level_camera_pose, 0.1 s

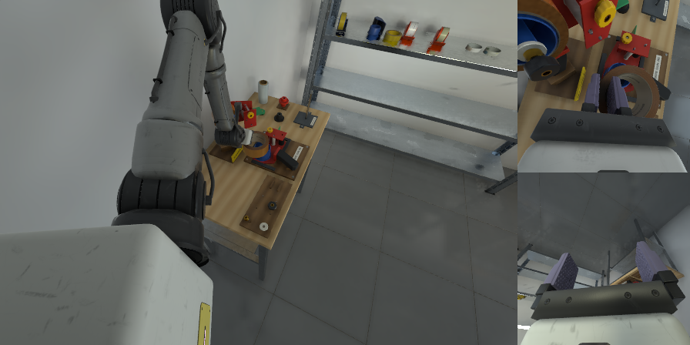R 447 365 -206, 6 99 10, -97 8 -23, 94. L -54 612 627, 25 67 70, 94 0 -34, 16. Base. Head 86 54. Camera 788, 0 81 58, 100 0 0
R612591198506599510403508477094 L486653407525567570594500466016 B500500500 E500500

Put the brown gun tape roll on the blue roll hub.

L492656416522567571596500471000
